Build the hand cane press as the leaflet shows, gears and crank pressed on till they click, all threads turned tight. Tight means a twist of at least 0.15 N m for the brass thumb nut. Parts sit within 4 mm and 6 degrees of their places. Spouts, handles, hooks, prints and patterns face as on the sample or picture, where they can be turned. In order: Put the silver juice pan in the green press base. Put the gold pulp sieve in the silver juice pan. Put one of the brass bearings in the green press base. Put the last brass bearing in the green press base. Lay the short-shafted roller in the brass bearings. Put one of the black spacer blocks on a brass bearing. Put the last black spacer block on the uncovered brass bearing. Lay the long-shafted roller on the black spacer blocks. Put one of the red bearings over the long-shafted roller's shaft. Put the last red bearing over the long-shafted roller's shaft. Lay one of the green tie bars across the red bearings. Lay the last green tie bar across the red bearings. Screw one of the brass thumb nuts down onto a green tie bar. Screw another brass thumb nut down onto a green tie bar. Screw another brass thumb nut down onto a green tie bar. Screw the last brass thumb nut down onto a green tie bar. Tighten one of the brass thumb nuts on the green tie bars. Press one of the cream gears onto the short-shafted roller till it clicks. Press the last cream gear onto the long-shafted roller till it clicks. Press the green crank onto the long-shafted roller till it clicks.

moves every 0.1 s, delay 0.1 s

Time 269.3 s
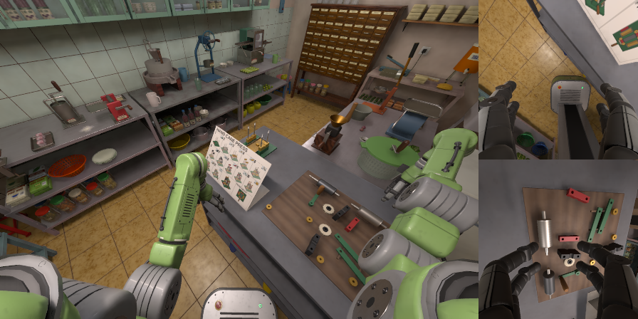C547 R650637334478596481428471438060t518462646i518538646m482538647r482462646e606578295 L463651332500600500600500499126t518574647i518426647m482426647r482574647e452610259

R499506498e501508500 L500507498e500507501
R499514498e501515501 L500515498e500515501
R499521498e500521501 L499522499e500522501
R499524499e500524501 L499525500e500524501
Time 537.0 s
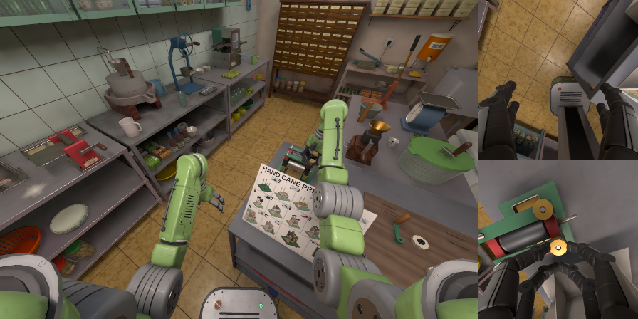C547 R580631376500600500558500419018t519484645i518518646m482504645r482495645e563593304 L463652332500600500600500499126t518574647i518426647m482426647r482574647e453612259

R497498505501544500500
R498499506500551500500
R500499507500554500500
R501498507500555500500
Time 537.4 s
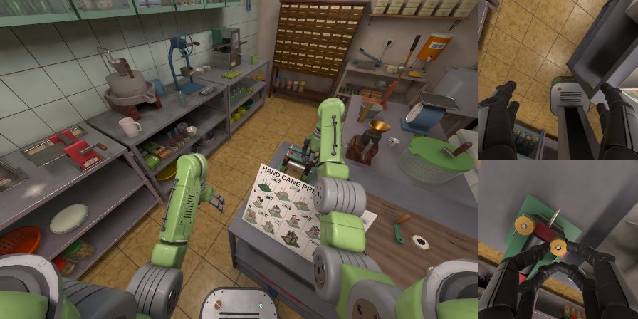C547 R579631379500600500495500400018t519484645i518518646m482504645r482495645e563589305 L463652332500600500600500499126t518574647i518426647m482426647r482574647e453612259

R503498506501556500500
R505499505501556500500e503491505
R505498504500556500500e504495506
R506498503500556500500e504498506
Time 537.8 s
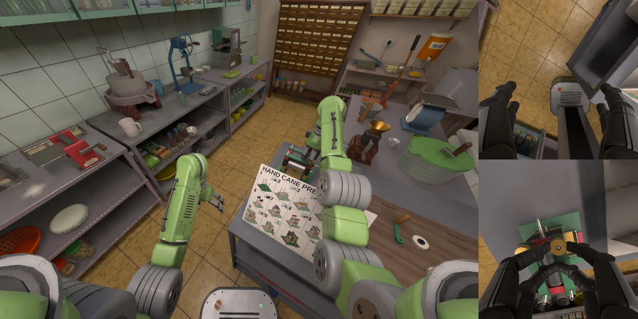C547 R581631382500600500423500437018t519484645i518517646m482504645r482495645e564583307 L463652332500600500600500499126t518574647i518426647m482426647r482574647e453612259

R507499502500556500500e504500504
R507498499500556500500e504499502
R507498498500556500500e504499500
R507499496500556500500e504501499
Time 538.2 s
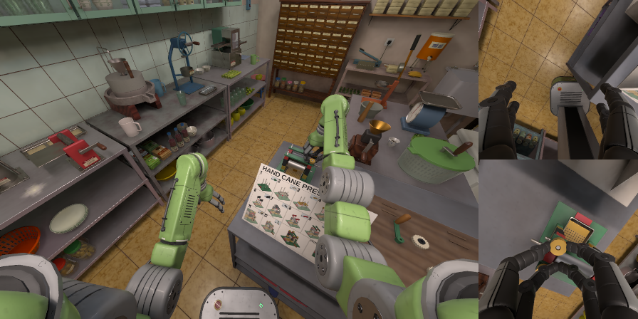C547 R584630383500600500401500515018t519484645i518517646m482504645r482495645e565582309 L463652332500600500600500499126t518574647i518426647m482426647r482574647e452612259

R506499495500556500500e504500498
R505499493500556500500t499531482i501456470e503500497
R504499492500556500500e502502496
R503499492500556501500i501456471e501502495
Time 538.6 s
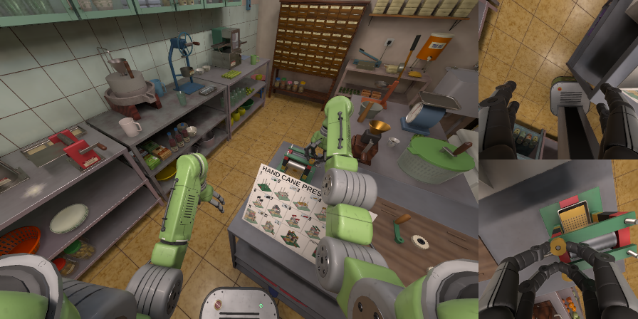C547 R587630381500600501444500583018t518483645i518517646m482505645r482496645e567582308 L463652332500600500600500499126t518574647i518426647m482426647r482574647e452612259

R501498491500557501500i501456471e501501495
R499499491500557500500i501456471e499503494
R498499491500556500500i501456471e498503494
R496499491500556500500i501456471e498502494
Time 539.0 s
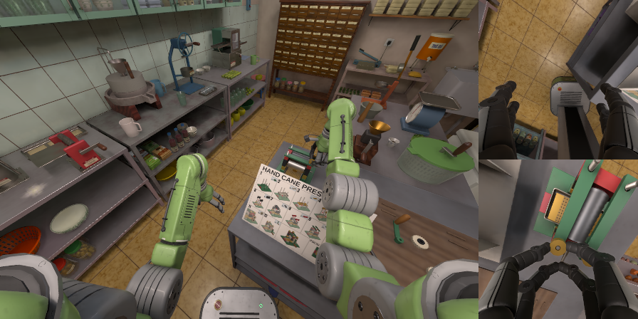C547 R588631377500600501525499597018t518483645i518517646m482505645r482496645e567584305 L463652332500600500600500499126t518574647i518426647m482426647r482574647e452612259

R495499492500556501500i501456471e497503496
R493499494500556501500i501456471e497503497
R492498495500557500500i501456471e496502498
R491499496500557500500i501456471e496500499
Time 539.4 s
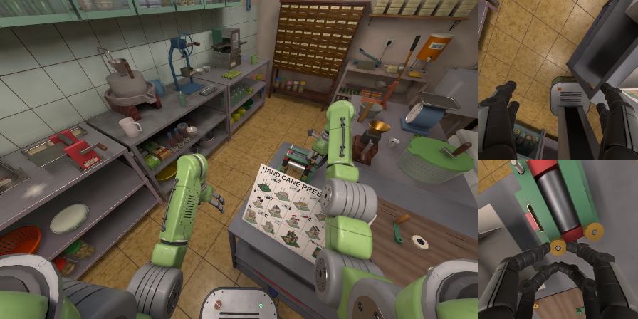C547 R586631375500600500588500547018t518483645i518517646m482505645r482496645e566586302 L463652332500600500600500499126t518574647i518426647m482426647r482574647e453612259

R491499498500556500500i501456471e496500500
R491499500500553500500i501456471e496496500 Le500501501
R492499501500549500500i501456471e497496501
R494498501500539501500t501531483i501455470e498499503
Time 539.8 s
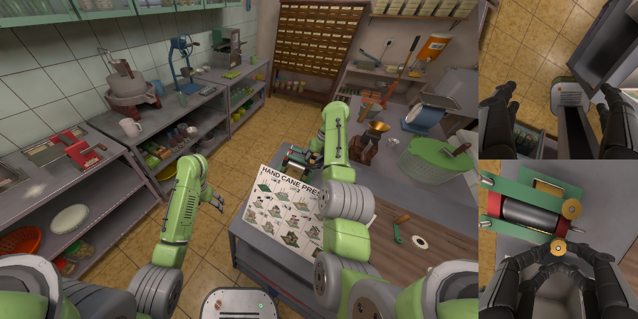C547 R582632374500600500595500468018t518484645i518517646m482505645r482496645e564586301 L463653332500600500600500499126t518574647i518426647m482426647r482574647e453613259

R496498501501528500500e499498501 Le500502501
R497499500501515500500
R499499499500505500500
hold
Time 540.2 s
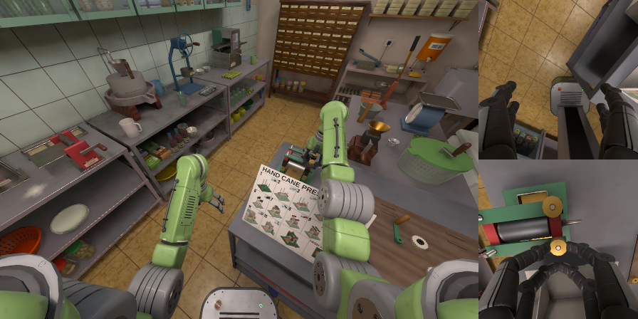C547 R581632375500600501578500438018t519483645i518517646m482505645r482496645e563585301 L463653332500600500600500499126t518574647i518426647m482426647r482574647e453613259

R499499499500500500500i501456470
Rt499531483i501456471
Ri501455471
Rt500524488i501464480m500467477r500532477
Rt501509497i500486495m500487494r500512494
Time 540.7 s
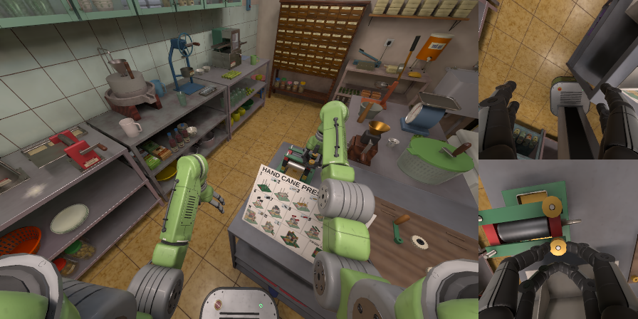C547 R581632375500600500578500437018t518483645i518517646m482505645r482496645e563585301 L463653332500600500600500499126t518574647i518426647m482426647r482574647e453613259

R499498499500499500500t501500500i500500501m500500501r500500501
R500499499500497500500t500499500i500501500m500501500r500499500
R500499498500495500500t500498499i500501499m500501499
R502499498500488500500i500501499m500501499r500499499
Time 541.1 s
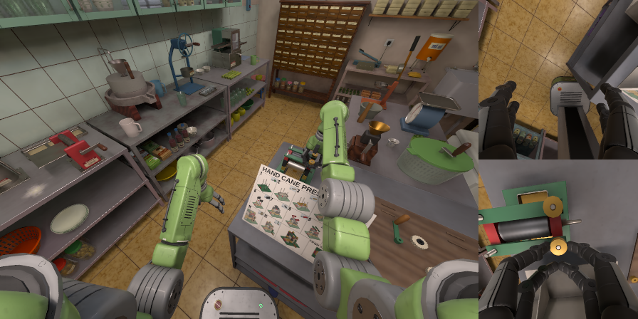C547 R581631375500600500579500439022t519482646i518520647m482507647r482493646e563585301 L463653332500600500600500499126t518574647i518426647m482426647r482574647e453613259

R503499499501478500500t500495500i500505500m500507500r500494500
R505499501501466500500t500491501i500508500m500515500r500484500
R506499503500456499500t500493501m500516500r500484500e504508508
R505499506500449499500t500497501i500503501m500511501r500488501
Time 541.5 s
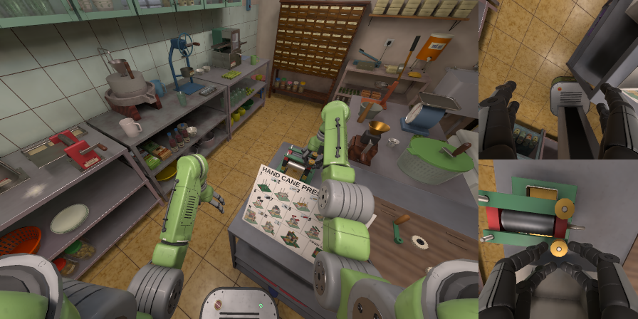C547 R582631375500600501594501467033t519476646i518524646m482513646r482487646e564586302 L463653332500600500600500499126t518574647i518426647m482426647r482574647e453613259

R502500507500446500500t500501501i500499501m500506501
R500498506500445500500t500502500i500497500
R499499502500444499500e501502504
R499499500501444500500
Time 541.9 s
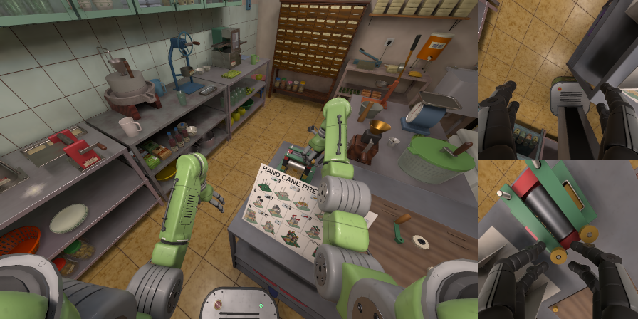C547 R584630378500600500590500543037t519474647i518526647m482525647r482475647e565588306 L463652332500600500600500499126t518574647i518426647m482426647r482574647e453612259

R499499499500444500500e501501501
R500499498500444499500
R500499499500444500500e500500502
R499500499500444500500e500498502
